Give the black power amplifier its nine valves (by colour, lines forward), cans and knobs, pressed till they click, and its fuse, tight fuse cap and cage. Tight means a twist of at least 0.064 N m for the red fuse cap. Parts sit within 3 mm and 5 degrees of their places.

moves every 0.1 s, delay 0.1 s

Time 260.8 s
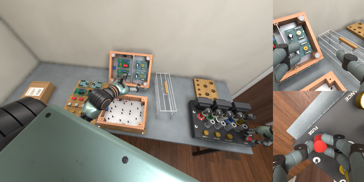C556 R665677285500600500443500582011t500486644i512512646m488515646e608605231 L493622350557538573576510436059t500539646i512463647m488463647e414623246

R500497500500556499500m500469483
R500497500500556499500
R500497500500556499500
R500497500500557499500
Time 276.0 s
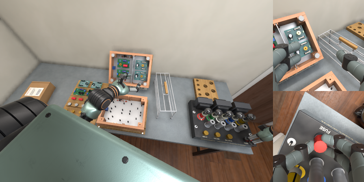C556 R665678285500600499406500466010t500486644i512513645m488515646e607605232 L493622350557538573576510436059t500539646i512463647m488463647e413623246

R499497498501557499500
R498497499500555500500
R499497499500556500500
R499497499500556499500
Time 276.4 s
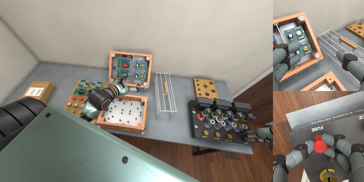C556 R665678285499600500410499544010t500486644i512513645m488515646e608605231 L493622350557538573576510436059t500539646i512463647m488463647e413623246

R499497500500556499500
R499497500500557499500
R499497500500558499500
R499497500500557499500
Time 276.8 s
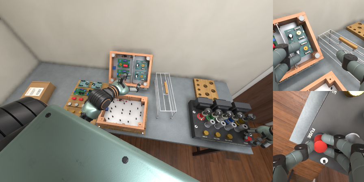C556 R665678285500600500470500595010t500486644i512513645m488515646e608606231 L493622350557538573576510436059t500539646i512463647m488463647e414623246

R500497500500555500500
R500497500500556500500
R500497500499557500500
R500497500499557499500
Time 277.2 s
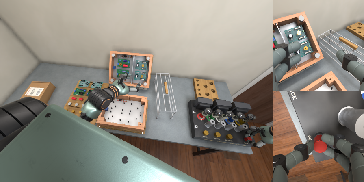C556 R664678285499600500547500588010t500486644i512513645m488515646e607606230 L493622350557538573576510436059t500539646i512463647m488463647e414623246

R501497500500557499500
R501497499500557500500
R501497499500556500500
R501497499499557500500
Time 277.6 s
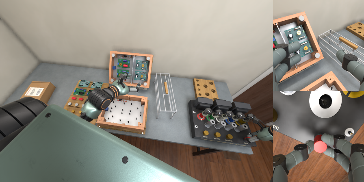C556 R664678285500600500596500528010t500486644i512513645m488514646e607606231 L493622350557538573576510436059t500539646i512463647m488463647e414623246

R501497499500557500500
R501497498500557500500
R501497498500553500500
R501497498500534500500
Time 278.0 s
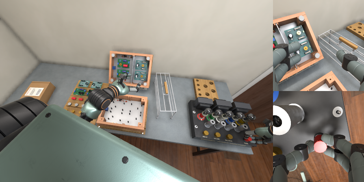C556 R664678285500600500586500450010t500486644i512513645m488514646e607606231 L493622350557538573576510436059t500539646i512463647m488463647e413623246

R500497497500513500500
R500497497
hold
Rt500529483i500479490m500475488
Rt500511495i500492497m500491497
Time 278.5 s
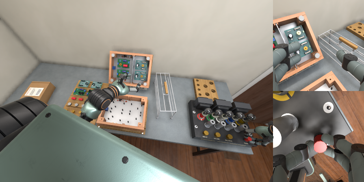C556 R664678285500600500574500433010t500486645i512513645m488515646e607606231 L493622350557538573576510436059t500539646i512463647m488463647e413623246

Rt500499500i500501500m500501500
Rt500498500i500502500m500502500
Rt500498500i500503500m500504500
R499498498t500498499i500504500m500504500
Rt500495499i500508500m500506500
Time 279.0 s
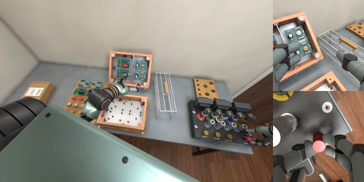C556 R665677285500600500574500433017t500481645i512515646m488517646e607606231 L493622350557538573576510436059t500539646i512463647m488463647e413623246

Rt500494500i500507501
hold
Rt500498501m500502501
Rm500501500
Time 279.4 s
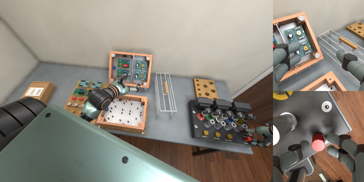C556 R665677285500600500574500433031t500475645i512523647m488523647e607606231 L493622350557538573576510436059t500539646i512463647m488463647e414623246

Ri500501500m500501500
R499498500
hold
R499497499500497500500
R499494499500479500500
R499492498500460500500
R499492498500450500500
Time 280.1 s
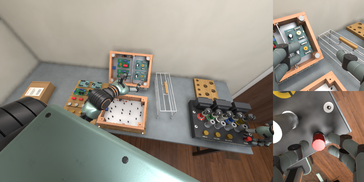C556 R665676285500600500582500442031t500475646i512523647m488523646e607606231 L493622350557538573576510436059t500539646i512463647m488463647e414623246

R499495498500447500500
R499501499500448500500
R499506499500449500500
R499506499500448500500
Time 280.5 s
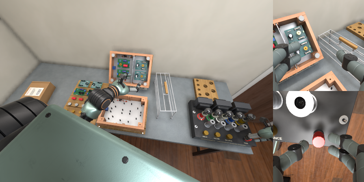C556 R665675285500600500599500511031t500475646i512523647m488523646e608606230 L493622350557538573576510436059t500539646i512463647m488463647e414623246

R499504499500451500500t500505500i500496500m500496500
R499501499500468500500i500495500
Rt500506500i500495500m500495500
Rt500506500i500495500m500495500
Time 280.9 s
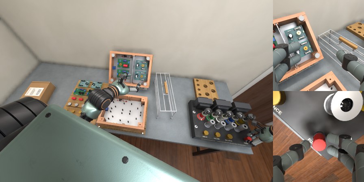C556 R665677285500600500573500568025t500479646i512521647m488521646e607606231 L493622350557538573576510436059t500539646i512463647m488463647e414623246

Rt500505500i500495500m500495500
Rt500506500i500495500m500495500
Rt500500499i500499500m500495500
Rt500502499i500498499m500499500
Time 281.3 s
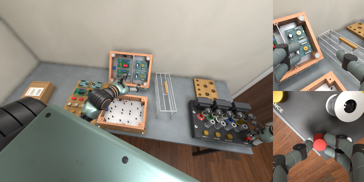C556 R665677285500600500572500569016t500483646i512517647m488515647e607606231 L493622350557538573576510436059t500539646i512463647m488463647e414623246

Rt500518492i500487495m500489495
Rt500531483i500476489m500479490
Rt500536478i500472486m500474487
Rt500532481i500473487m500477489
Rt500528484i500476489m500481491
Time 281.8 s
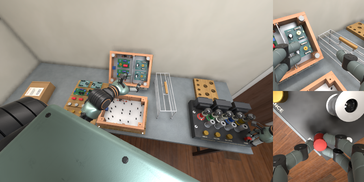C556 R665678284500600500572501569011t500486645i512516646m488512645e607606231 L493622350557538573576510436059t500539646i512463647m488463647e414623246

hold
Rt500532481i500473487m500478489
Rt500535477i500470485m500476487
Rt500538474i500468483m500473485
R499498500500503500500
R499498500500522500500
R499498501500542500500
R499498501500553499500
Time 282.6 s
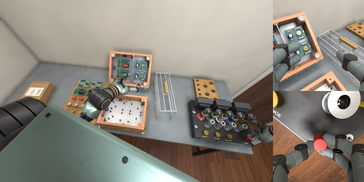C556 R664678285500600500584500554010t500486645i512515646m488512645e607606231 L493622350557538573576510436059t500539646i512463647m488463647e414623247

R500498501500557499500
R500497501500557500500
R501497501500553500500
R501497500500535500500
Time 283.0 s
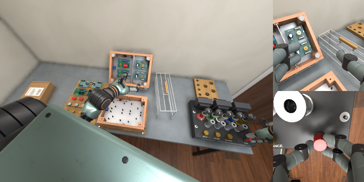C556 R664678285500600500598500478010t500486645i512515646m488512645e607606231 L493622350557538573576510436059t500539646i512463647m488463647e414623246

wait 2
Rm500470484
Rt500530483i500477489m500477489
Rt500511495i500492497m500492497
Rt500499500i500501500m500501500
Rt500498500i500503500m500501500
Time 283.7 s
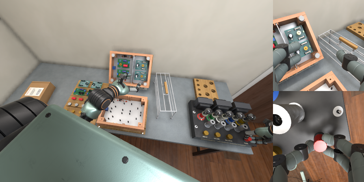C556 R664678285500600500591500459011t500486645i512514646m488514646e607606231 L493622350557538573576510436059t500539646i512463647m488463647e414623246

R500498498t500498500i500504500m500503500
Rt500497500i500504500m500504500
Rt500494499i500508500m500507500
Rt500493499i500506500
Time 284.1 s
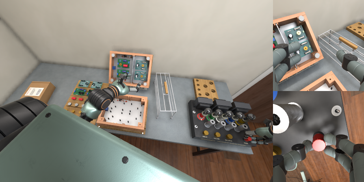C556 R665677285500600500591500459019t500481646i512517646m488517646e607606231 L493622350557538573576510436059t500539646i512463647m488463647e414623246

Rt500495500
Rt500498500
Rm500501500
Rt500501500
R499498499
hold
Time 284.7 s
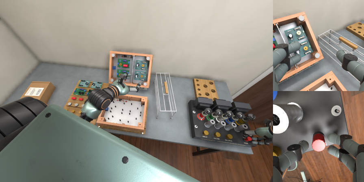C556 R665677285500600500591500459031t500476645i512523646m488523646e607606231 L493622350557538573576510436059t500539646i512463647m488463647e414623246

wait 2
R499497499
R499491499
R498483500
R495478504
R490477508500499500500t500497500i500503500m500503500
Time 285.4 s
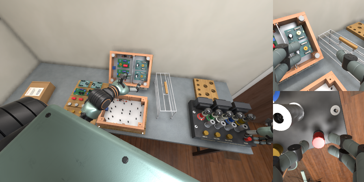C556 R664674285500600500591500459030t500476645i512523646m488523646e608606230 L493622350557538573576510436059t500539646i512463647m488463647e414623246

R482476516500498500500
R475477524500497500500
R467475532500496500500
R464474536500495500500
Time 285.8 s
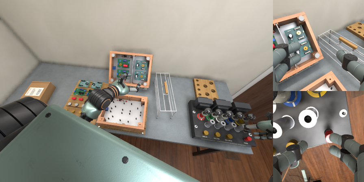C556 R658665292500600500592500461036t500473645i512526646m488526646e606607232 L493622350557538573576510436059t500539646i512463647m488463647e413623247

R463476535500495500500
R465478533500495500500
R470482528500496500500
R477485523500497501500
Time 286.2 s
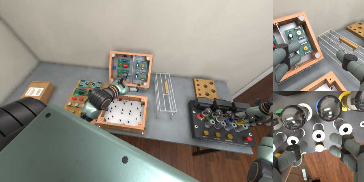C556 R644656306500600500595500467036t500473645i512526646m488526646e599609241 L493622350557538573576510436059t500539646i512463647m488463647e414623246

R483490516500498501500
R489493510
R494496505500499500500
hold
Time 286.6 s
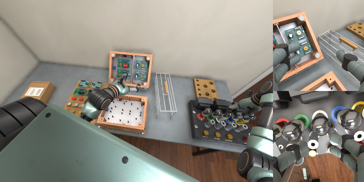C556 R636651313500600500596500470036t500473645i512526646m488526646e595608247 L493622350557538573576510436059t500539646i512463647m488463647e414623246

R499499499
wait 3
R500500498
R500501498
hold
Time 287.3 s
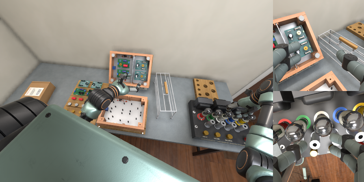C556 R636651314500600500596500471036t500473645i512526646m488526646e594608248 L493622350557538573576510436059t500539646i512463647m488463647e414623246

hold
hold
B499504502
B497515509
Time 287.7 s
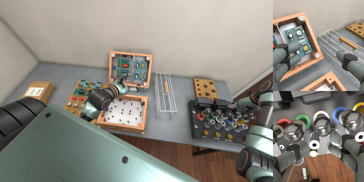C556 R636651314500600500596500471036t500473645i512526646m488526646e594608248 L493622350557538573576510436059t500539646i512463647m488463647e414623246

B493530517
B490545526
B488554531
B487558534
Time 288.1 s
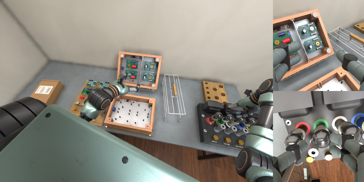C556 R634652314499600500596501471036t500473645i512526646m488526646e595608246 L492622350556538573576510436059t500539646i512463647m488463647e413622247

B488554531
B489547527
B492534520
B496517512
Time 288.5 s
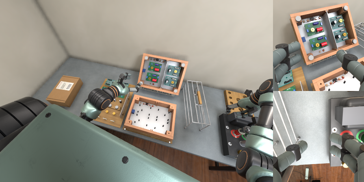C557 R637651313500600499596500471036t500473645i512526646m488526646e599608246 L494622349557537573576510436059t500539646i512463647m488463647e418623245

hold
hold
hold
hold
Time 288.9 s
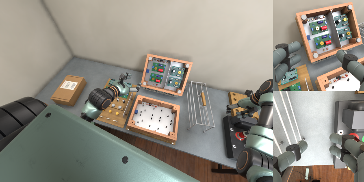C556 R636652314499600499596500471036t500473645i512526646m488526646e594608248 L493622350557538573576510436059t500539646i512463647m488463647e414623246

hold
hold
hold
hold
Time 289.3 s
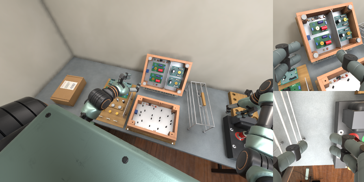C556 R636651314500600500596500471036t500473645i512526646m488526646e595608248 L493622350557538573576510436059t500539646i512463647m488463647e414623246

hold
hold
R492497506500499500500
R484495514500498500500
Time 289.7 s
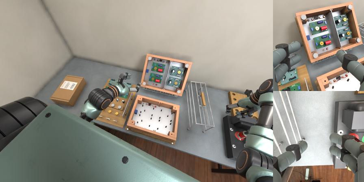C556 R636651314500600500596500471036t500473645i512526646m488526646e594608248 L493622350557538573576510436059t500539646i512463647m488463647e413623246

R474494526500497500500
R467493534500496499500
R460492541501495499500
R459491542501495500500
